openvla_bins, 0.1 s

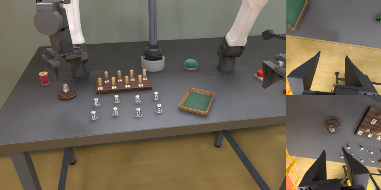R -243 -64 740, 8 91 41, 81 -30 50, 50. L 374 -30 658, -4 86 50, 99 -1 10, 75. Camera 430, 0 -86 -52

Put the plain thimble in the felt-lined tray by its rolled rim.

125 124 140 124 118 121 170 128 128 128 128 128 128 255
